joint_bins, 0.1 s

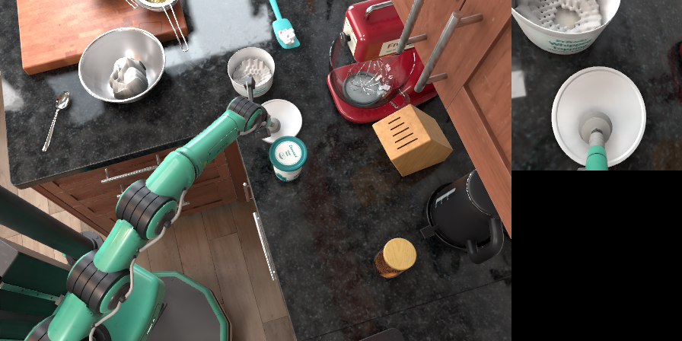R joints -84 71 -9 52 0 41 134, 133 725 11, 4 43 -90, 76 57 30, 40. Torso joints 724. Camera 430 207 1184, -22 30 -93, 87 49 -5

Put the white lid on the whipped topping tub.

128 135 127 119 128 131 128 255 128
